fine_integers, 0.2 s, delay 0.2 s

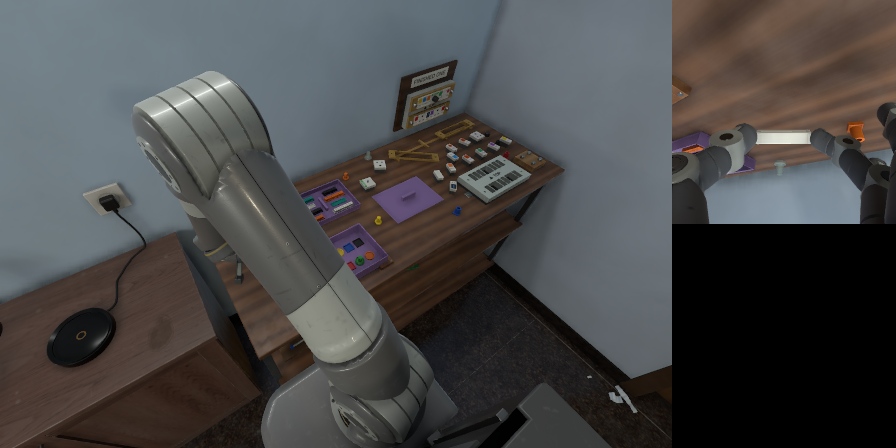R 598 24 83, 44 -29 -85, 56 83 1, 51, tips 0 -38 176, 30 95 177, 0 36 178, -30 97 176. Base. Camera 4 114 842, 54 -36 -76, -55 -83 0
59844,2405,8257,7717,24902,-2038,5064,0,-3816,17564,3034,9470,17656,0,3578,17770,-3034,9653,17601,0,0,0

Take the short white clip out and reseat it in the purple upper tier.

58488,8256,5433,8726,22176,-3497,3582,0,-2875,17402,3034,9461,17662,0,2199,17490,-3034,9690,17581,3,0,-2
